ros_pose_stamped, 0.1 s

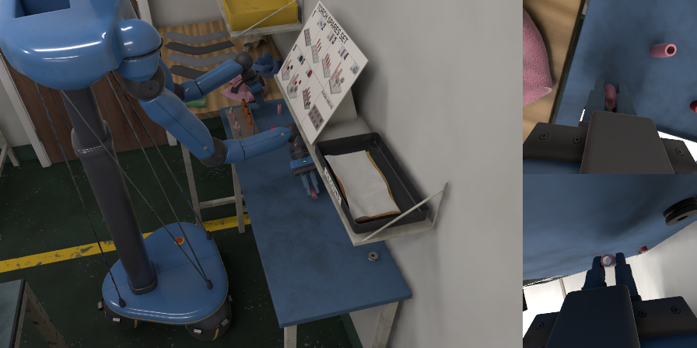R 549 -324 38, -1 -81 -59, 98 -11 14, 18. L 571 268 41, 27 1 -96, 5 -100 0, 17. Base. Camera 18 -1366 1196, 23 70 -68, 94 -35 -4
right_pose: {position: {x: 0.5491, y: -0.3239, z: 0.0380}, orientation: {x: 0.684, y: 0.571, z: -0.296, w: 0.346}}
right_gripper: {position: 0.0179}
left_pose: {position: {x: 0.5706, y: 0.2682, z: 0.0413}, orientation: {x: -0.990, y: -0.024, z: -0.139, w: 0.003}}
left_gripper: {position: 0.0172}
base: {forward: 0.0000, left: 0.0000, turn_left: 0.000}

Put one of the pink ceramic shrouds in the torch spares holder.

right_pose: {position: {x: 0.5426, y: -0.3209, z: 0.0445}, orientation: {x: 0.710, y: 0.547, z: -0.240, w: 0.373}}
right_gripper: {position: 0.0130}
left_pose: {position: {x: 0.5707, y: 0.2683, z: 0.0499}, orientation: {x: -0.990, y: -0.024, z: -0.139, w: 0.003}}
left_gripper: {position: 0.0123}
base: {forward: -0.0001, left: 0.0001, turn_left: 0.000}
